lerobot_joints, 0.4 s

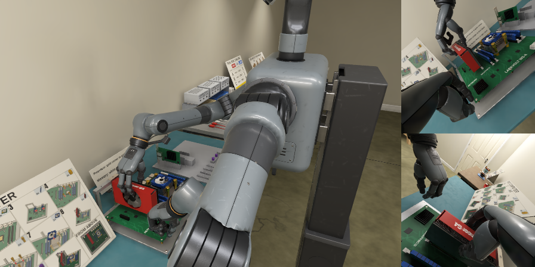R joints 45 23 -58 96 61 -61 -19, 497 110 127, 1 0 -100, 8 100 0, 35, tips 16 21 123, 26 71 125, 6 72 125, -14 42 56. L joints -7 78 -61 138 -18 -52 86, 323 198 69, 0 -1 -100, -99 14 0, 4, tips 16 -36 123, 24 -57 125, 6 -58 125, -13 -41 67. Torso joints 777. Base. Camera -33 741 702, 37 -83 -43, -91 -41 0
{"right_j1.pos": 45.0, "right_j2.pos": 23.2, "right_j3.pos": -58.3, "right_j4.pos": 95.9, "right_j5.pos": 61.2, "right_j6.pos": -60.8, "right_j7.pos": -18.8, "right_grip.pos": 36, "right_thumb_x.pos": 16.4, "right_thumb_y.pos": 20.6, "right_thumb_z.pos": 123.4, "right_index_x.pos": 25.7, "right_index_y.pos": 71.3, "right_index_z.pos": 124.7, "right_middle_x.pos": 5.6, "right_middle_y.pos": 72.1, "right_middle_z.pos": 124.6, "right_ring_x.pos": -13.5, "right_ring_y.pos": 42.5, "right_ring_z.pos": 56.2, "left_j1.pos": -6.9, "left_j2.pos": 78.1, "left_j3.pos": -61.1, "left_j4.pos": 137.8, "left_j5.pos": -17.9, "left_j6.pos": -51.6, "left_j7.pos": 85.9, "left_grip.pos": 5, "left_thumb_x.pos": 16.4, "left_thumb_y.pos": -36.4, "left_thumb_z.pos": 123.3, "left_index_x.pos": 24.4, "left_index_y.pos": -57.0, "left_index_z.pos": 124.5, "left_middle_x.pos": 5.6, "left_middle_y.pos": -57.7, "left_middle_z.pos": 124.8, "left_ring_x.pos": -13.1, "left_ring_y.pos": -40.5, "left_ring_z.pos": 66.7, "t1.pos": 777.4, "forward.pos": 0.0, "left.pos": 0.0, "turn_left.pos": 0.0}

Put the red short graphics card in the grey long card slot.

{"right_j1.pos": 44.6, "right_j2.pos": 22.8, "right_j3.pos": -58.8, "right_j4.pos": 94.9, "right_j5.pos": 60.9, "right_j6.pos": -60.0, "right_j7.pos": -19.4, "right_grip.pos": 20, "right_thumb_x.pos": 20.9, "right_thumb_y.pos": 58.5, "right_thumb_z.pos": 109.5, "right_index_x.pos": 23.8, "right_index_y.pos": 50.7, "right_index_z.pos": 118.6, "right_middle_x.pos": 5.6, "right_middle_y.pos": 54.1, "right_middle_z.pos": 118.1, "right_ring_x.pos": -13.3, "right_ring_y.pos": 42.1, "right_ring_z.pos": 56.9, "left_j1.pos": -6.9, "left_j2.pos": 78.1, "left_j3.pos": -61.1, "left_j4.pos": 137.8, "left_j5.pos": -17.8, "left_j6.pos": -51.5, "left_j7.pos": 85.9, "left_grip.pos": 5, "left_thumb_x.pos": 16.5, "left_thumb_y.pos": -36.3, "left_thumb_z.pos": 123.3, "left_index_x.pos": 24.3, "left_index_y.pos": -57.2, "left_index_z.pos": 124.6, "left_middle_x.pos": 5.6, "left_middle_y.pos": -58.3, "left_middle_z.pos": 125.5, "left_ring_x.pos": -13.2, "left_ring_y.pos": -40.7, "left_ring_z.pos": 66.8, "t1.pos": 777.5, "forward.pos": 0.1, "left.pos": 0.0, "turn_left.pos": 0.0}
